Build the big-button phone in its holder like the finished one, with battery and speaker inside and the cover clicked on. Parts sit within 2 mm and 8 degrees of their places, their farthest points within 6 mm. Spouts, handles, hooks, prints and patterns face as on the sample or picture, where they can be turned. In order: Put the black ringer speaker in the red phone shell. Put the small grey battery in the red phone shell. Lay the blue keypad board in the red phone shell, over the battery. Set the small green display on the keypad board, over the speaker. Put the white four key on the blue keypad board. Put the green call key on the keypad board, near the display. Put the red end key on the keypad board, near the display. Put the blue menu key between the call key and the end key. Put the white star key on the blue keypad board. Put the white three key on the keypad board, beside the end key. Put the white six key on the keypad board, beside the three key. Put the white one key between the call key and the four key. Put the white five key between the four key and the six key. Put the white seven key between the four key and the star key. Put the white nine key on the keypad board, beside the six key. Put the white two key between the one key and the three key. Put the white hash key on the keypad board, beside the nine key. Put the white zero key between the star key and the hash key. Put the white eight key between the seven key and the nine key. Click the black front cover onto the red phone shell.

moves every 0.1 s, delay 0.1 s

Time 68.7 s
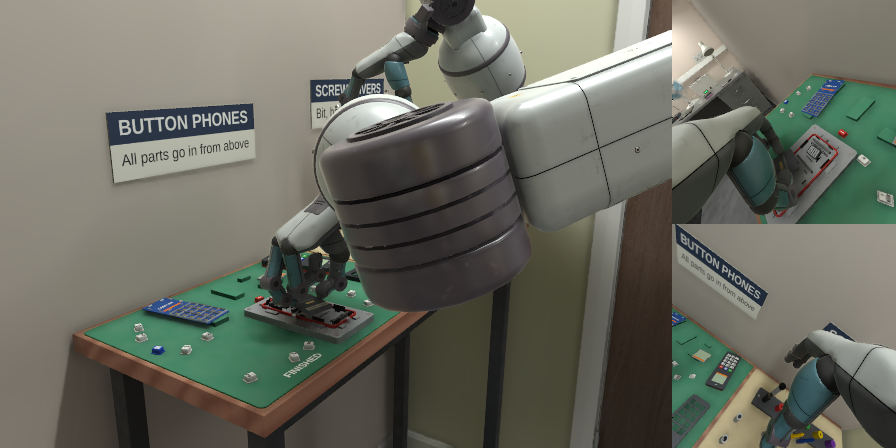C514 R521521517500600501413499549119t521486652i530630654m506630655e614543553 L491578433499600500575501566017t525469634i525417636m509445579e514518338

L504501503500484499500t500487495i503514493m500499500e489476519
L503501502500491499500e495489512
hold
hold
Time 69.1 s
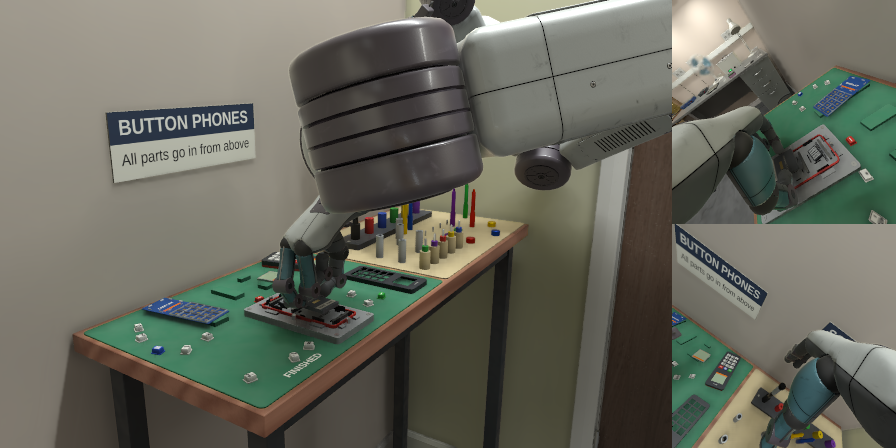C514 R521521517500600501413499549119t521486652i530630654m506630655e614543553 L492578434499600500558500582018t524469634i526417636m509444579e509507346

hold
hold
hold
hold
L502503501499498500500
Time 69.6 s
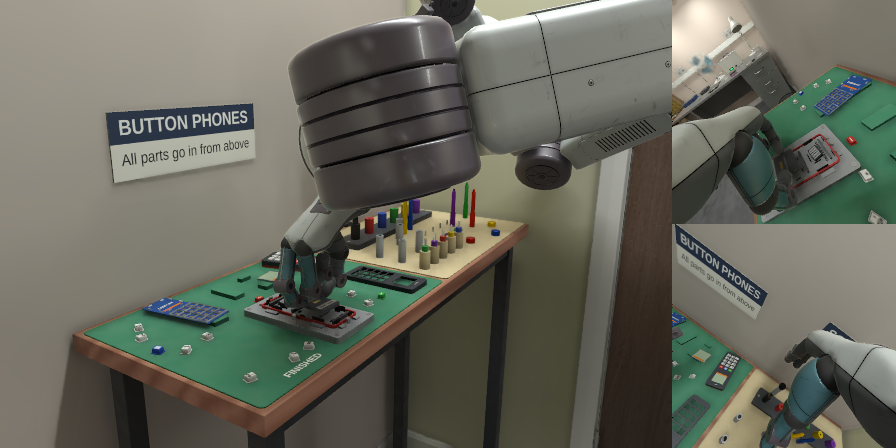C514 R521521517500600501413499549119t521486652i530630654m506630655e614543553 L492579434500600500558500582018t524469634i526417636m509444579e509507346

L503506502499497500500e498500507
L503508502500497500500e498497506
L501507501e498493504
L501506500e498493503
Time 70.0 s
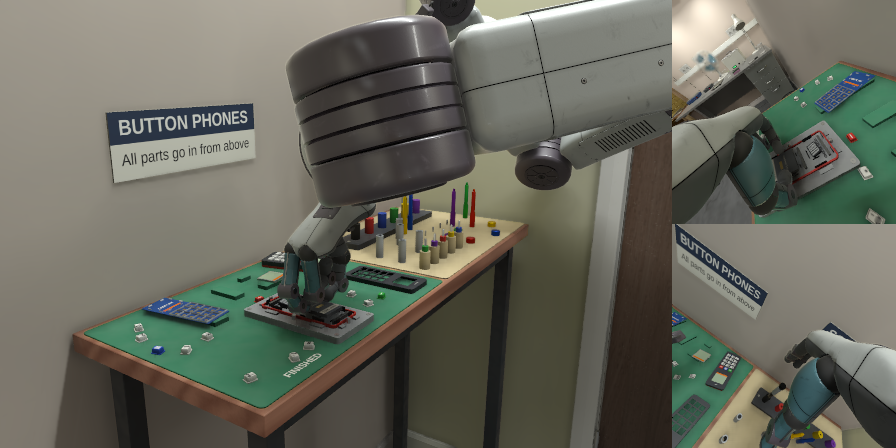C514 R521521517500600501413499549119t521486652i530630654m506630655e614543553 L494581435500600500555500584018t524469634i526417636m509444579e509507348

L500504500e498493503
Le498494502
Lt500490496i501510495
Lt500497499i500504499
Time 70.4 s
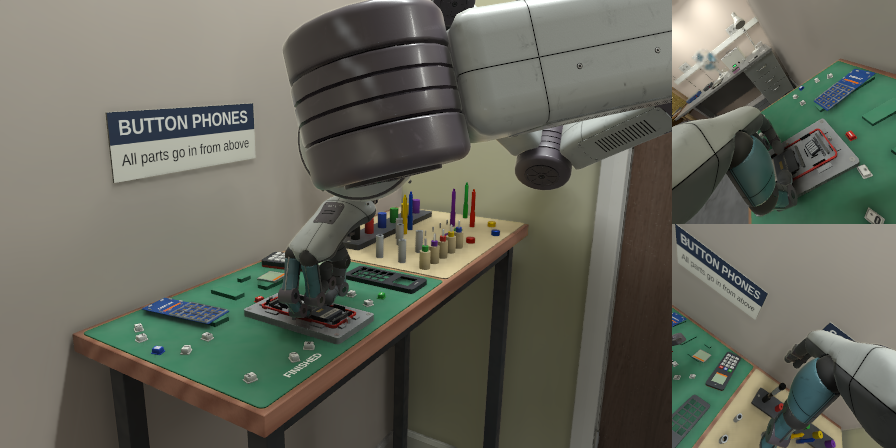C514 R521521517500600501413499549119t521486652i530630654m506630655e614543553 L494582435500600500555500584018t524469634i526417636m509444579e508504349

Lt500501500i500499500
hold
Lt500502500
Lt500503500i499496500m500501504
Lt500501500m500502508
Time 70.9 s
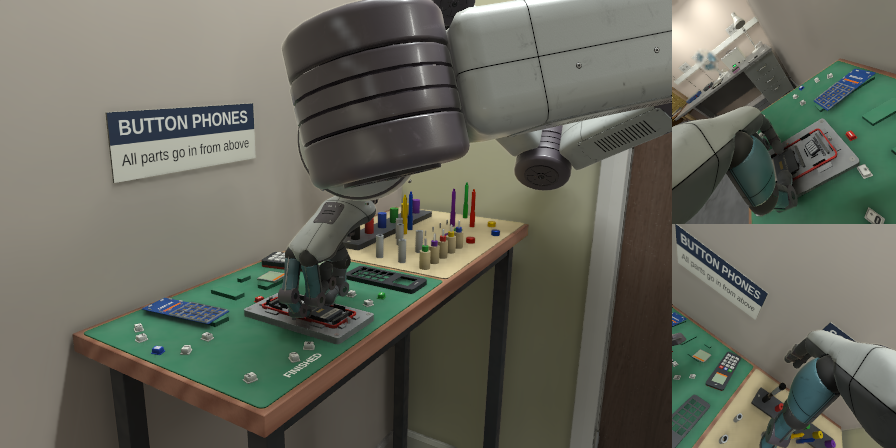C514 R521521517500600501413499549119t521486652i530630654m506630655e614543553 L494582435500600500555500584019t524470634i526416636m509444579e508504349

Lt500499499m500502509
Li500500499m500500507
Lm500500506
hold
